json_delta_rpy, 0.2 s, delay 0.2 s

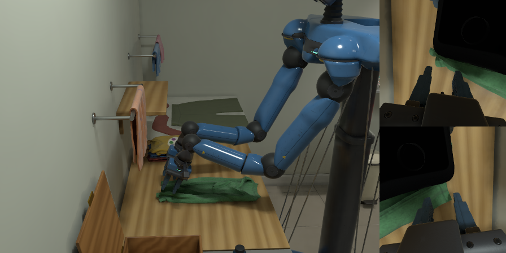R 637 -63 67, 41 5 -91, 91 -1 41, 38. L 638 50 67, 41 -6 -91, -91 1 -41, 38. Base. Camera 602 1425 901, -3 -92 -38, -100 4 -1

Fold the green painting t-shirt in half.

{"right": {"grip": 0.41}}
